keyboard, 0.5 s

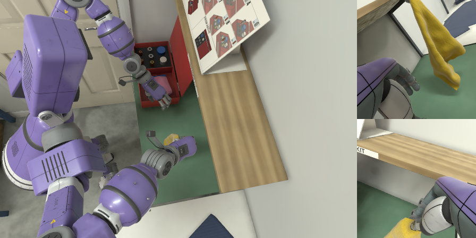R 90 771 210, -5 92 38, 97 -5 25, 0, tips 12 44 124, 22 47 125, 7 51 126, -13 47 121. L 2 911 421, 17 98 -11, -80 21 57, 52, tips 15 -13 124, 21 -80 125, 4 -80 125, -12 -81 122. Base. Camera 1113, 10 93 36, 99 -11 0

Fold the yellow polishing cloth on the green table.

-
